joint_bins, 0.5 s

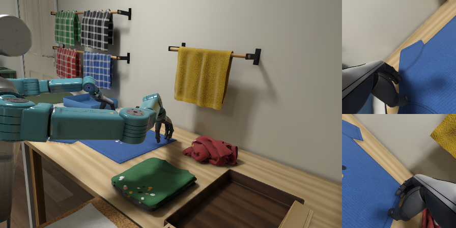R joints 101 34 -80 70 -122 63 -139, 747 -235 29, 0 0 -100, 100 -2 0, 41, tips 15 19 125, 21 75 125, 4 75 126. L joints 97 28 -74 67 54 -66 39, 756 196 28, 0 0 -100, -100 3 0, 41, tips 16 -19 125, 21 -75 125, 4 -75 125. Torso joints 115. Base. Camera -78 -877 462, 77 57 -28, 61 -79 8

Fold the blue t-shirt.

124 127 127 126 125 123 129 111 128 128 128 128 128 128 128 128 128 123 128 127 126 125 133 129 109 128 128 128 128 128 128 128 128 128 128 128 128 128
